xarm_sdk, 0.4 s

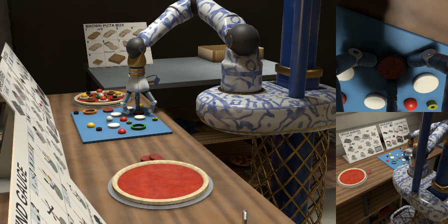R 370 -230 13, -1 0 -100, 19 98 0, 50, tips 0 -33 134, 28 16 134, -28 16 134. Base. Camera 743 1281 459, -30 -91 -27, -95 31 -1
arm.set_servo_cartesian([370.3, -230.4, 12.8, -180.0, -0.5, 169.0])
arm.set_gripper_position(297)
arm.move_thumb(0.0, -32.8, 133.9)
arm.move_index(28.4, 16.5, 133.8)
arm.move_middle(-28.5, 16.2, 134.2)
base.move(0.0, 0.0, 0.0)

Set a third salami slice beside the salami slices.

arm.set_servo_cartesian([370.2, -230.5, 12.6, -180.0, -0.5, 169.0])
arm.set_gripper_position(161)
arm.move_thumb(0.0, -21.3, 132.7)
arm.move_index(17.4, 9.9, 132.5)
arm.move_middle(-18.0, 10.6, 132.8)
